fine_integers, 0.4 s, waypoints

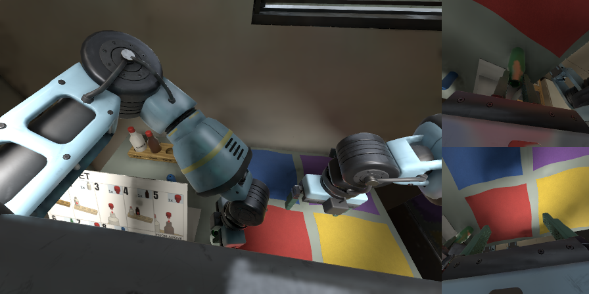R 330 -205 983, 0 0 -100, 0 -100 0, 110. L 257 41 895, -9 34 -94, -97 -26 0, 26. Base. Head 8 48. Camera 132 11 1408, 66 9 -74, 14 -99 0
32985,-20456,98270,-31415,6,-58,11000,25719,4115,89531,-22969,17695,4163,2625,0,0,0,1389,8363

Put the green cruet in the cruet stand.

32989,-20456,98273,-31415,8,-54,11000,25756,4027,90129,-22991,17739,4257,2010,4,-1,0,1385,8363
